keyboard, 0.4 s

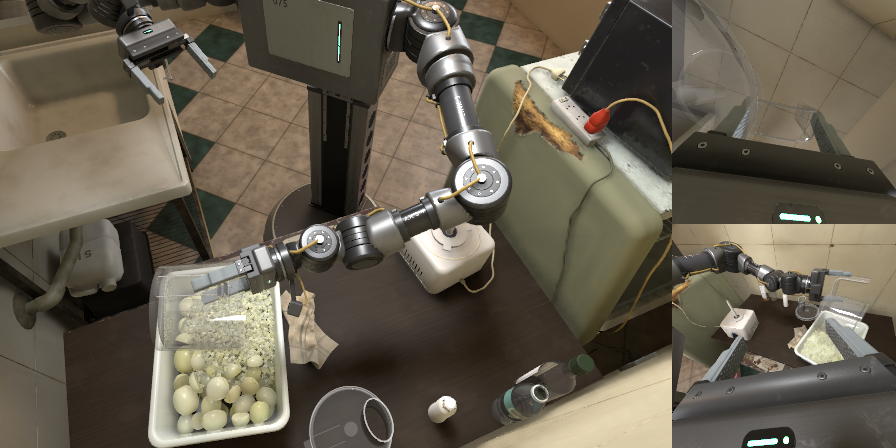R -270 544 658, 67 39 -63, -65 -11 -76, 110. L -203 674 292, -91 -1 -41, 9 -98 -17, 80. Camera 1056, 2 84 54, 100 -3 0

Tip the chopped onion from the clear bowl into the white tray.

L> d11 f4 w14 i1 e1 l16 x10
